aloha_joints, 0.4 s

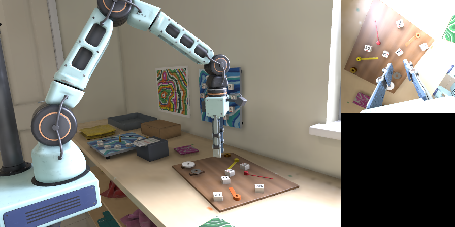R joints 5 27 -13 100 8 54 33, 506 -128 126, 0 1 -100, -82 -57 0, 37. Torso joints 307. Base. Camera -50 -699 404, 54 82 -18, 83 -55 -7
[0.085, 0.478, -0.234, 1.744, 0.140, 0.940, 0.584, 0.27, 0.307, 0.000, 0.000, 0.000]

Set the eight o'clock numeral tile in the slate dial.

[0.276, 0.654, -0.225, 1.495, 0.158, 1.008, 0.338, 0.27, 0.307, 0.000, 0.000, 0.000]
